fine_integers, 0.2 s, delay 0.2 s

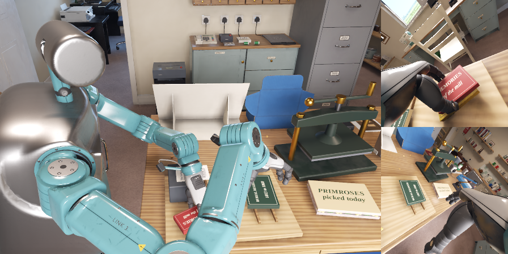R 542 -268 234, 0 -1 -100, 98 18 0, 96, tips 15 -18 120, 21 112 121, 4 112 122. L 406 -149 53, 0 -2 -100, -18 98 -2, 64, tips 15 -7 124, 21 -85 125, 4 -86 125. Base. Camera 193 -721 755, 27 81 -53, 95 -32 -1
54200,-26845,23381,20109,24042,-63,9600,1530,-1802,11956,2105,11197,12078,394,11243,12174,40586,-14931,5264,2890,-31270,278,6385,1546,-690,12447,2070,-8544,12523,397,-8605,12504,0,0,0

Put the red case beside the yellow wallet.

54204,-26847,23413,20104,24041,-63,9600,1532,-1740,11937,2100,11209,12064,396,11257,12171,40617,-14938,4680,2894,-31285,282,6720,1570,-571,12446,2107,-8729,12537,397,-8742,12525,7,15,-1
